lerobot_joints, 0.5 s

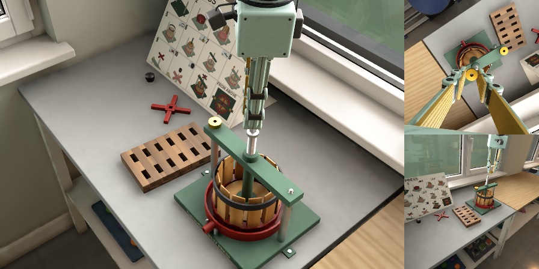R joints -1 29 99 1 51 -140, 782 23 340, 1 2 -100, 64 77 2, 28. Torso joints 158. Base. Camera 319 -409 906, 44 55 -71, 78 -63 -1
{"j1.pos": -1.2, "j2.pos": 28.8, "j3.pos": 99.4, "j4.pos": 1.4, "j5.pos": 51.4, "j6.pos": -139.7, "grip.pos": 16, "t1.pos": 158.2, "forward.pos": 0.0, "left.pos": 0.0, "turn_left.pos": 0.0}

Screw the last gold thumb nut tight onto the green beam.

{"j1.pos": 5.7, "j2.pos": 32.0, "j3.pos": 102.7, "j4.pos": 0.1, "j5.pos": 45.4, "j6.pos": -163.6, "grip.pos": 10, "t1.pos": 158.2, "forward.pos": 0.0, "left.pos": -0.1, "turn_left.pos": 0.0}
